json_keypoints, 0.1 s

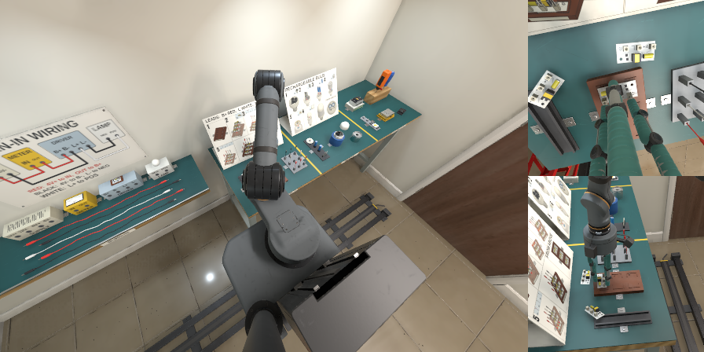R 499 -207 45, 0 0 -100, 49 -87 0, 37. Camera -2 132 893, 45 -28 -85, -54 -84 0
{"arm": {"points": [498.7, -206.9, 165.2, 484.7, -181.6, 45.3, 513.0, -231.6, 45.2]}}

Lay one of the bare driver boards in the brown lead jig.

{"arm": {"points": [504.4, -210.5, 162.1, 487.8, -186.9, 43.2, 511.1, -228.1, 41.2]}}
